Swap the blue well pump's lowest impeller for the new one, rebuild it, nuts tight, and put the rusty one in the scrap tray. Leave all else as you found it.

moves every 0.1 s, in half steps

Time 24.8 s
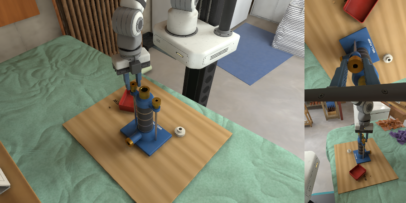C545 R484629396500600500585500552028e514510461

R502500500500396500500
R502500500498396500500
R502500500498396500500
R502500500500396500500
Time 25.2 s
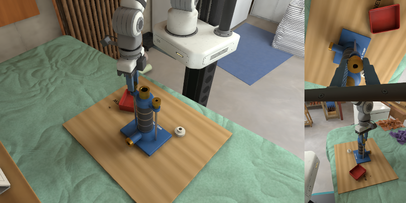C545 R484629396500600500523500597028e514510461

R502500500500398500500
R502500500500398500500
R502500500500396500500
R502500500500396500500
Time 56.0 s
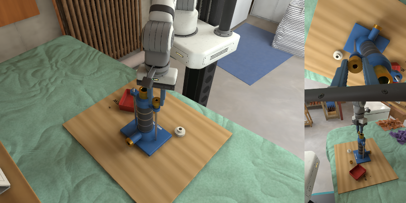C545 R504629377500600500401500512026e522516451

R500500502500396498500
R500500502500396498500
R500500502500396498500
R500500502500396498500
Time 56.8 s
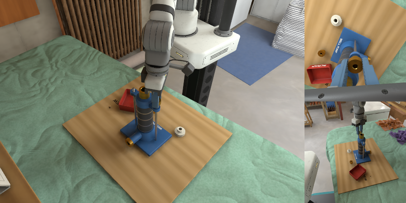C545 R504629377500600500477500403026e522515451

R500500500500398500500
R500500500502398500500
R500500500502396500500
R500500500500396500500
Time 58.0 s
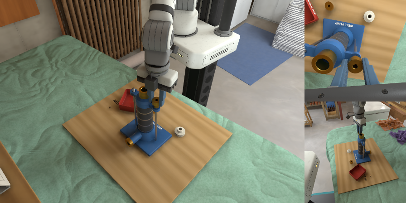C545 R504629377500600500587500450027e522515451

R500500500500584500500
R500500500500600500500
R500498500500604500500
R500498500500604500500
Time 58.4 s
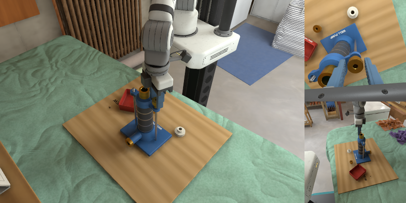C545 R504629377500600500534500406035e522515451

R500500500500602500500
R500500500502602500500
R500500500502604500500
R500500500500604500500
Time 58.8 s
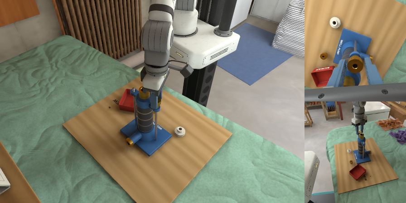C545 R504629377500600500459500409035e522516451

R500500500500602500500
R500500500500602500500
R500500500500604500500
R500500502500604500500
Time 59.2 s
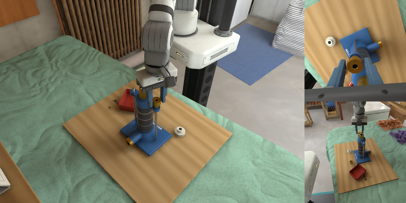C545 R504629377500600500411500455035e522515451

R500498502500604500500
R500498500500602500500
R500500500502602500500
R500500500502604500500
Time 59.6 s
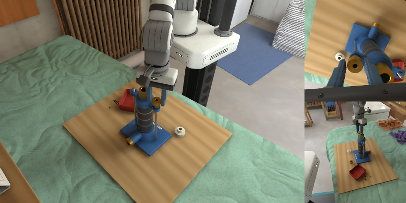C545 R504629377500600500405500531035e522515451

R500500500500604500500
R500500500500602500500
R500500500500602500500
R500500500500604500500
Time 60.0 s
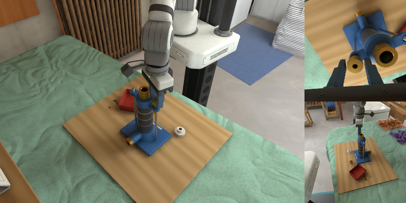C545 R504629377500600500462500593035e522516451

R500500500500604500500
R500498500500604500500
R500498500500602500500
R500500500500602500500
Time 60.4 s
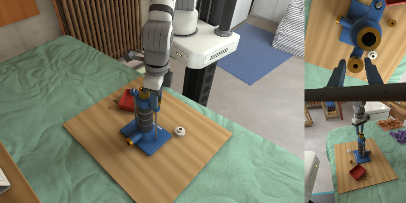C545 R504629377500600500538500592035e522516451

R500500502500604500500
R500500502500604500500
R500500500500596500500
R500500500500560500500
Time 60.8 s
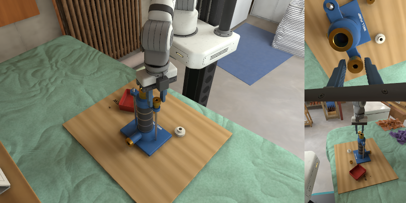C545 R504629377500600500591500540035e522515451

hold
hold
hold
R500498500500494500465
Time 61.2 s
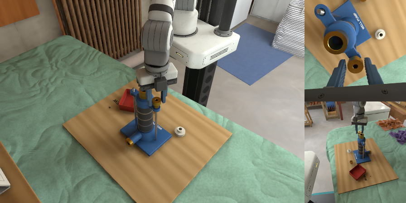C545 R504629377500600500595500532035e522515451

R500498500500482500500
R500500500500450500500
R500500500500416500500
R500500500500400500500
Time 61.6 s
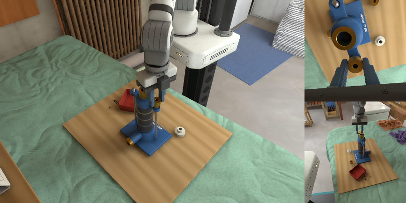C545 R504629377500600500577500564027e522515451

R500500500500396500500
R500500500500396500500
R500500500500396500500
R500500500500398500500
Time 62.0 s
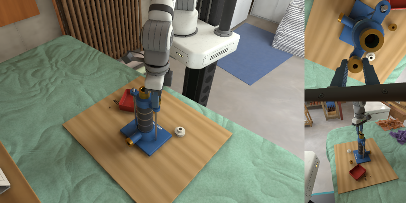C545 R504629377500600500510500599027e522515451

R500500500500398500500
R500500500498396500500
R500500500498396500500
R500500500500396500500
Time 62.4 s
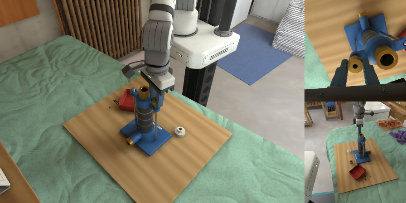C545 R504629377500600500437500578027e522515451

R500500500500396500500
R500500500500398500500
R500500500500398500500
R500500500500396500500
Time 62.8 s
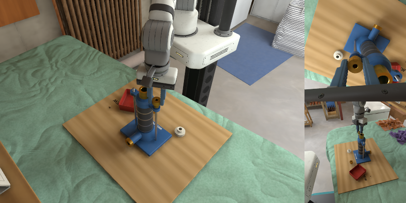C545 R504629377500600500401500512027e522515451

R500500502500396500500
R500500500500396500500
R500500500500396500500
R500500500500398500500
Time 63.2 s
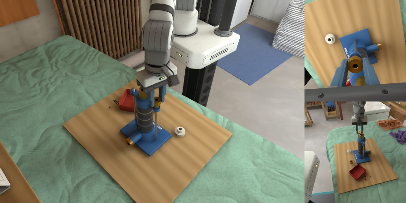C545 R504629377500600500421500438027e522515451

R500500500500398500500
R500500500500396500500
R500500500500396500500
R500500500500396500500
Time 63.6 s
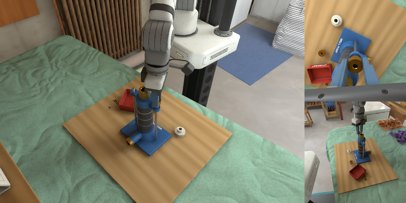C545 R504629377500600500487500401027e522515451

R500500500500398500500
R500500500500398500500
R500500500500396500500
R500500500500396500500
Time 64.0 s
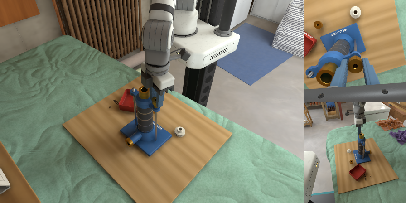C545 R504629377500600500552500415027e522515451

R500500500500404500500
R500500500500440500500
R500500500500478500500
hold
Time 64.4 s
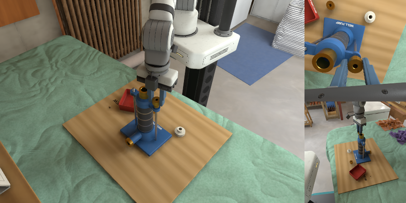C545 R504629377500600500590500456027e522515451

hold
R500500500500506500510
R500500500500518500508
R500500500500552500500
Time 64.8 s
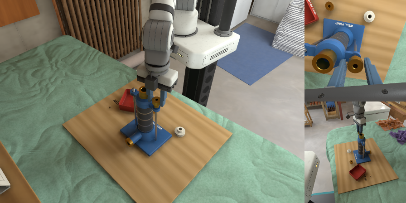C545 R504629377500600500587500450037e522515451

R500500500500584500500
R500500500500600500500
R500500500500604500500
R500498500500604500500
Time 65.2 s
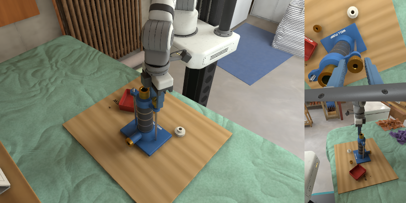C545 R504629377500600500534500406035e522515451

R500498500500602500500
R500500500500602500500
R500500500500604500500
R500500500502604500500
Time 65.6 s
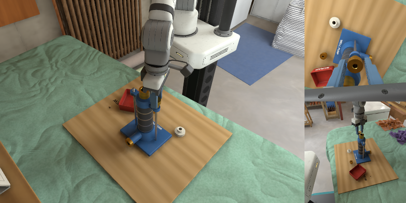C545 R504629377500600500459500409035e522515451

R500500500500602500500
R500500500500602500500
R500498502500604500500
R500500500500604500500
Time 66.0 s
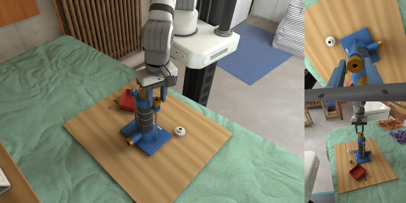C545 R504629377500600500407500464035e522515451

R500500500500604500500
R500500500500604500500
R500498500500602500500
R500500500500602500500
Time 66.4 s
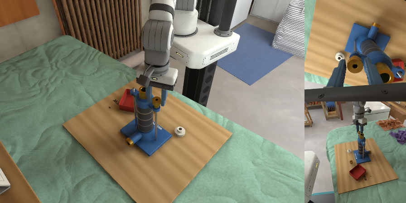C545 R504629377500600500408500540035e522515451

R500500500500604500500
R500500500500604500500
R502500500500602500500
R502500500500602500500
